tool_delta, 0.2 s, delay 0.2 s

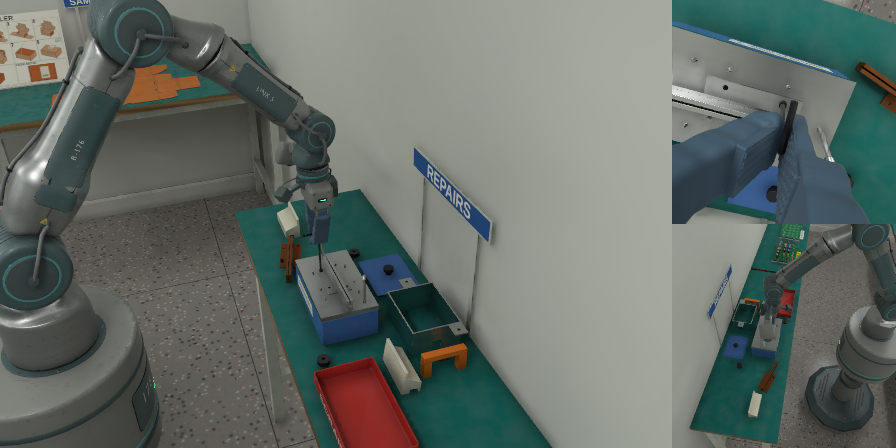R -63 732 1118, 1 100 0, -29 0 96, 3. Base. Camera 898, -2 53 85, 100 3 0

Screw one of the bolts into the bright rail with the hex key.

R499498500499500390497
